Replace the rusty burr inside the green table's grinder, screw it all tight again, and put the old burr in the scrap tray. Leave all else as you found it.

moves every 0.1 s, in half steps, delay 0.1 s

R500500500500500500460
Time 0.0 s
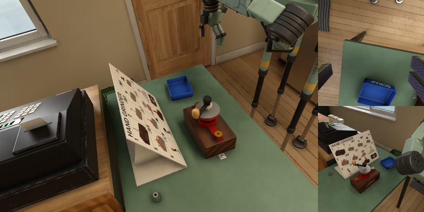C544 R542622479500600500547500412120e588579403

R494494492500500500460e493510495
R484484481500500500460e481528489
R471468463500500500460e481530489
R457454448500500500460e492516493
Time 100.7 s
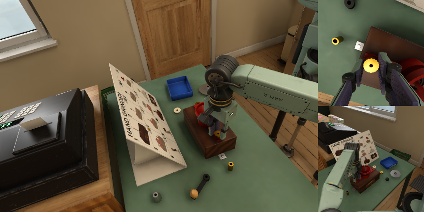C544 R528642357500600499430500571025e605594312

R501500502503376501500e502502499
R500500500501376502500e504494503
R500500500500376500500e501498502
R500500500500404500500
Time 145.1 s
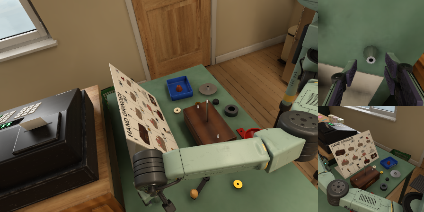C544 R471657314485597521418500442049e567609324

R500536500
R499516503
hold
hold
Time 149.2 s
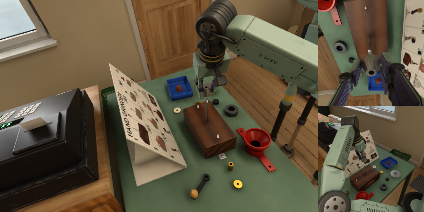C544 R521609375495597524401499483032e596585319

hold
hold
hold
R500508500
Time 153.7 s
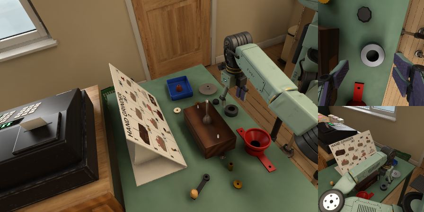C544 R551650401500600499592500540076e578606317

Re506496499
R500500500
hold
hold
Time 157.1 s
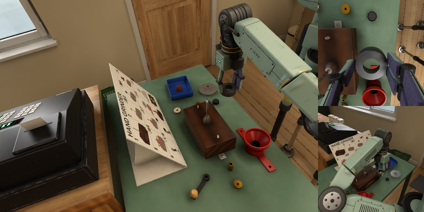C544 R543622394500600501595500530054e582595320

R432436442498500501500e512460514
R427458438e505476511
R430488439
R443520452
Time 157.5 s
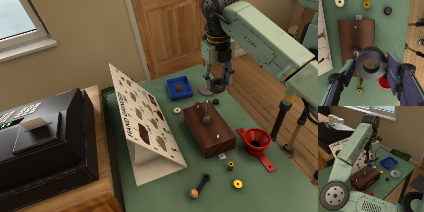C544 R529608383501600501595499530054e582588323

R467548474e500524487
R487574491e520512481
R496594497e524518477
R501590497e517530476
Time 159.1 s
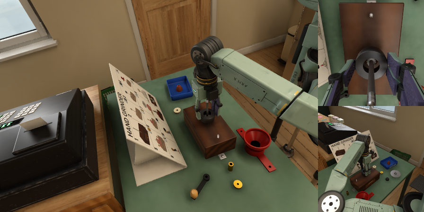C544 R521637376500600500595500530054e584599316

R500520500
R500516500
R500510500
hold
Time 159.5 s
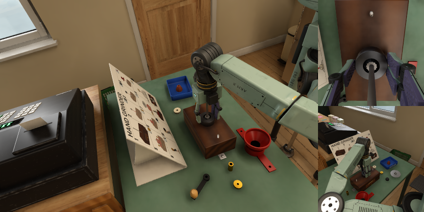C544 R521642376500600500595500530054e584601315

hold
hold
R500498500500500500540
R500496500500500500540
R500496500500500500540
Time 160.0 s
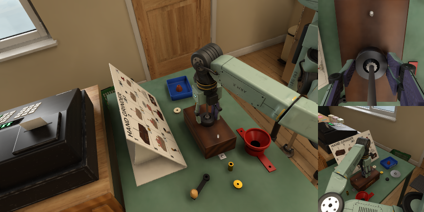C544 R521642376500600500595500530056e584602315

R502496499500500500540
R504486498500496500537
R507474496500490500500
R529460486500468500500
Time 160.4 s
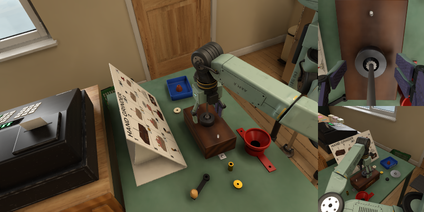C544 R522640376500600500595500531087e585601315

R551452473500446500500
R570462461500428500500
R576480456502416499500
R575500457501412497500
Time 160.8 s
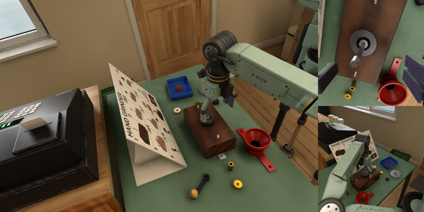C544 R531632371499600500579501562107e597594313

R575510457501410497500
R572522460499412498500e603492496
R572534460500412500500e596518491
R568544462502418499500e592524493
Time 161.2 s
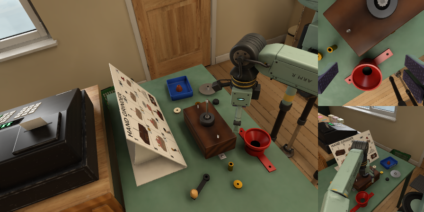C544 R546634362500600500526500597107e619590312

R562550463502428499500
R545544473499450498500
R528536484499470498500
R513520494
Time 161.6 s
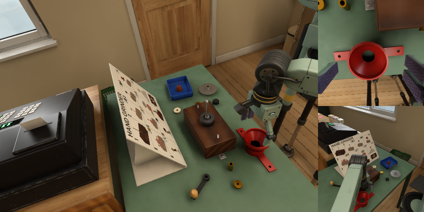C544 R559643355500600500476500597107e637594311

R504506498500496500500
hold
hold
R500516500
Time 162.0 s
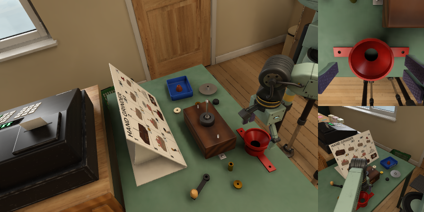C544 R560645354500600500470500595107e640594312

R500532500
R500536500
R500528500
R500518500
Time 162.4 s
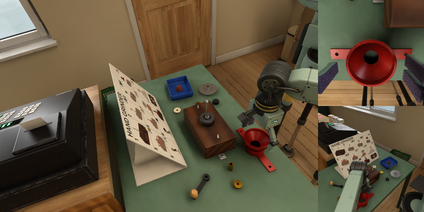C544 R560650354500600500470500595107e639596311

hold
hold
hold
R500500500500500500460
R500500500500500500460
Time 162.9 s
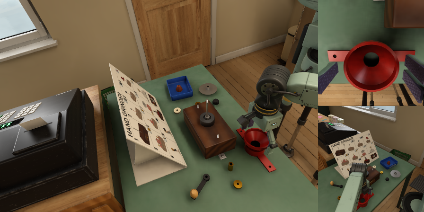C544 R560653354500600500470500595107e639596311

R500500500500500500460
R500500500500500500460
R500500500500500500460
R500500500500500500460
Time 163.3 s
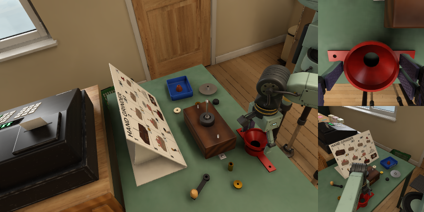C544 R560653354500600500470500595088e639596311

R500500500500500500490
R500500500500500500490
R500500500500500500490
hold
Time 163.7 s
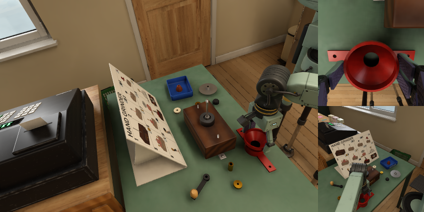C544 R560653354500600500470500595085e639596311

R500490500
R496470502
R489442505
R479416512
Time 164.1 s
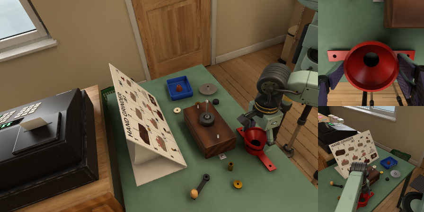C544 R560650354500600500470500595085e639595311

R469400518e450470507
R460392524e430476503
R455396527e427466511
R450400529e428452522
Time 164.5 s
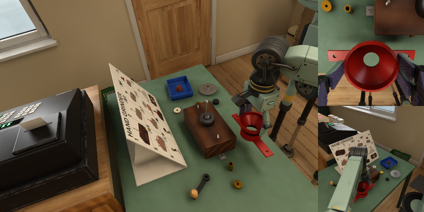C544 R554631358500600500470500595085e630589313

R443402533e412462521
R437410535500498500500e409466527
R430420539e402472532
R420428546e394476539
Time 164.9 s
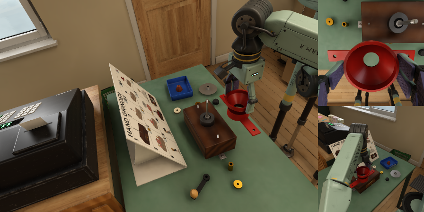C544 R543610364500600500470500595085e613581317

R418454547e405480542
R423488542e421488539
R441522534e443504521
R465552519
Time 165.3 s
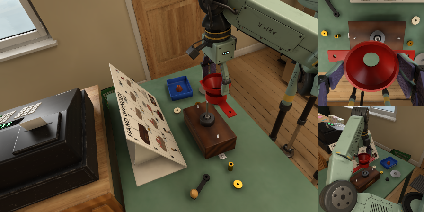C544 R526600374501600500469500595085e593576326

R487578506
R497598499
R501594497
R502574499
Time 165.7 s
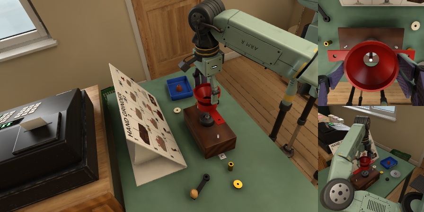C544 R522615376500600500469500595085e589582324

R502542499
R500516500
hold
hold
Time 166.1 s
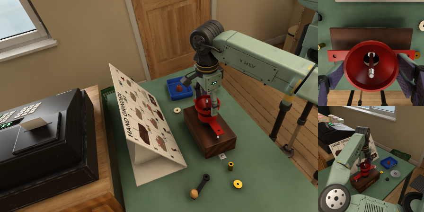C544 R522626376500600500469500595085e590586321

hold
R500506500500502500500
R500514500
R500520500500502500500
R500520500
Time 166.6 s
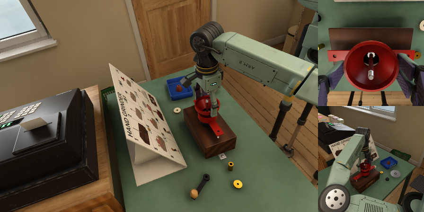C544 R522627376500600500470500595085e589587320

R500520500
R500518500
R502518499
R503516501
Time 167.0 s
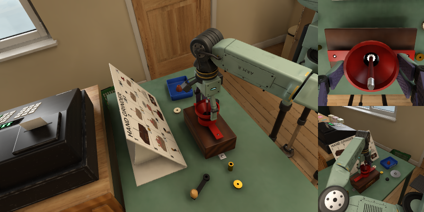C544 R521632376500600500471500596085e589588319

hold
hold
hold
R500500500500500500514
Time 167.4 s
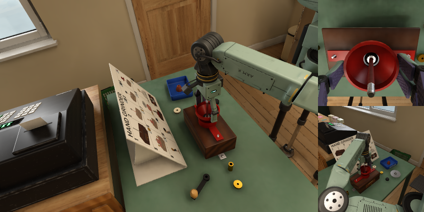C544 R522634376500600500471500596085e589589319

R500500500500500500511
hold
hold
hold
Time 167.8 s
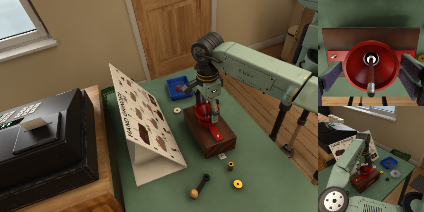C544 R522634376500600500471500596096e589589319

hold
R500490500500502500500
R500472500
R501446493500512500500
R505420482500526500500
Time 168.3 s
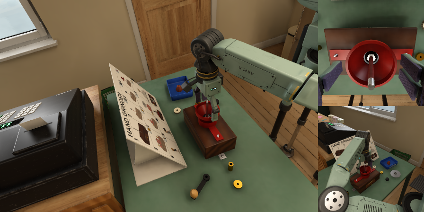C544 R522630376500600500472500596096e590588319

R509414464500540500500
R517430440499548498500
R522464418499554498500
R527498400500562500500e543542461
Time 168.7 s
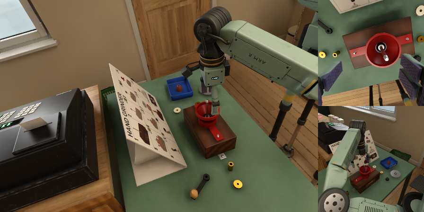C544 R524614367500600500502500600096e592587319

R528532397500566500500e565532464
R528554402497570499500e574528468
R526566412497572499500e573524475
R521574416500572500500e570522479
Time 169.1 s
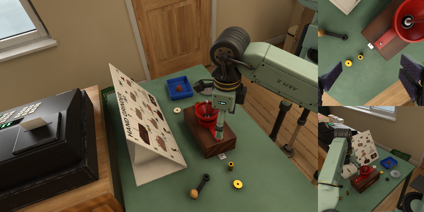C544 R530622346500600500549500587096e604594312

R520580423500568500500e559532480
R520586428498566501500e556536482
R519588435498560501500e548538485
R518590438498554501500e545526491
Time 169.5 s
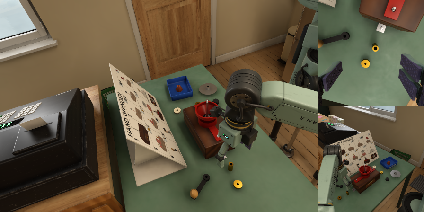C544 R534639331500600500584500554096e617601307

R513580449500540500500e537524493
R508560467500526500500
R505536484500514500500
R502514495
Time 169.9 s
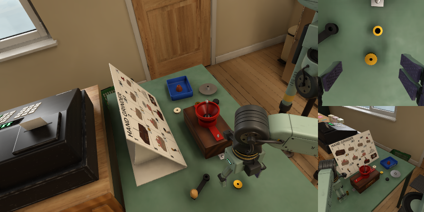C544 R537654321500600501595500531096e624607305

hold
hold
R500516500498500501460
R500532500500500500460
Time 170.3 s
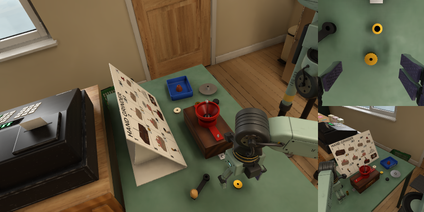C544 R537655321500600500595500530096e625608305

R500538500500500500460
R500530500500500500460
R500516500500500500464
hold
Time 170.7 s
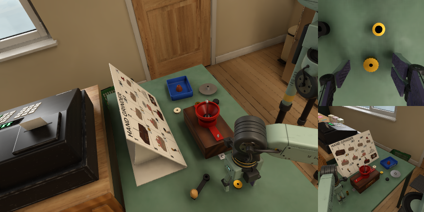C544 R537662321500600500596500530067e625611304

hold
hold
hold
hold
R500500500500500500460
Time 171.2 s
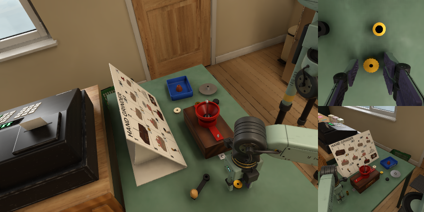C544 R537662321500600500595500530044e625612304

R500500500500500500460
R500500500500500500460
R500500500500500500463
hold
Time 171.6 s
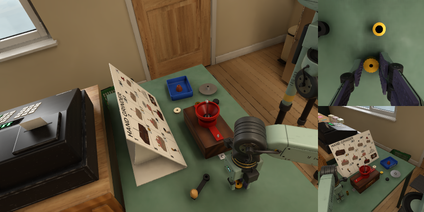C544 R537662321500600500595500530026e625612304

hold
hold
hold
R500492500500494500500
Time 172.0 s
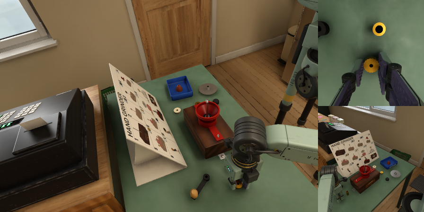C544 R537662321500600500595500530025e625612304

R501478502500480500500
R499462503500460500500
R498450505500436500500
R496446511500418500500
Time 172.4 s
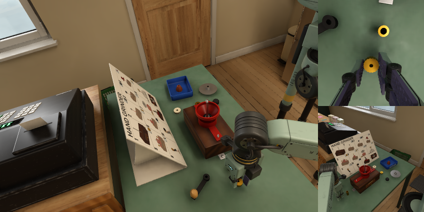C544 R537657321500600500587500549025e625609305

R496448515500412500500
R495452518500410500500
R495456522500406500500e492458515
R494464528502408499500e488478508
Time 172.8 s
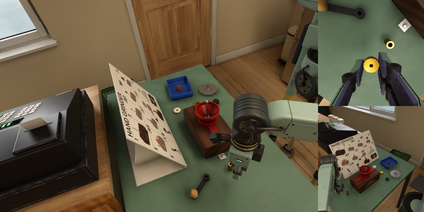C544 R536646325500600500540500592025e624597309

R493470530502408499500e485488505
R491476531500408500500e480490505
R491478536500406500500e482490504
R492482538500406500500e482490504
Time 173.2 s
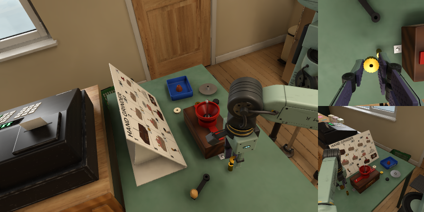C544 R534640331500600500475500597025e621594310

R491484540500406500500e479498502
R491488540502408499500e480490505
R490490543502406499500e478494504
R489492546500406500500e476492505
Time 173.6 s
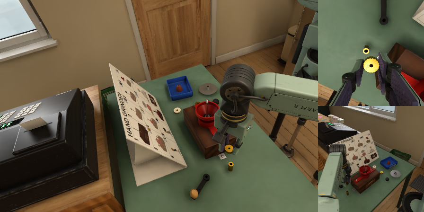C544 R532637339500600500420500560025e617592311

R488494548500404500500e473496504
R486496549500408500500e468500502
R486498554502410499500e464500504
R487504551502424499500e468504502
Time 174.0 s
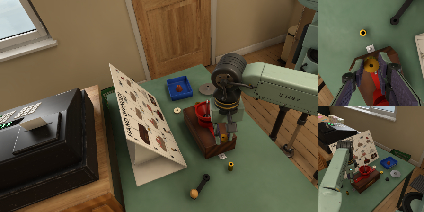C544 R530636349500600500400500497025e611591312

R491508540500444500500e472506502
R494508525501468502500e485504501
R496504511501486502500e494500501
R499502503
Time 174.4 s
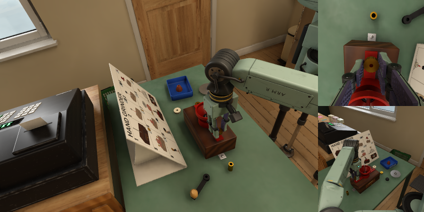C544 R528637357500600500407500462025e606591313

hold
hold
R500508500500498500500
R500516500
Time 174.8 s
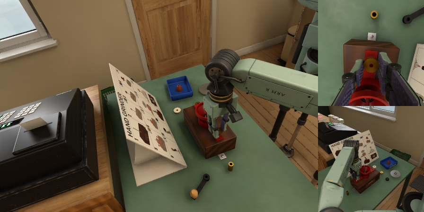C544 R528637357500600500408500462025e605591313

R500520500
R500518500
R500512500
hold
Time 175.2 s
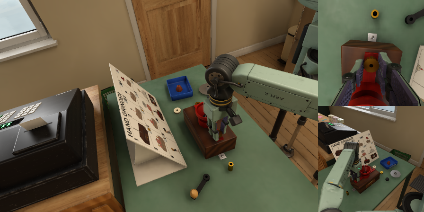C544 R528641357500600500408500461025e606592312

hold
R500502500500550500500
R500504500500598500500
R500502500500620500500e476558483
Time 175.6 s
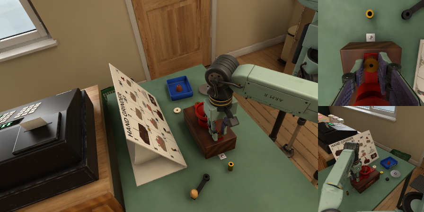C544 R528641357500600500402500482025e605594311

R500502500500626500500e483540488
R500502500500624500500e490524494
R500502500498624501500e500500500
R500502500500624500500e500502500
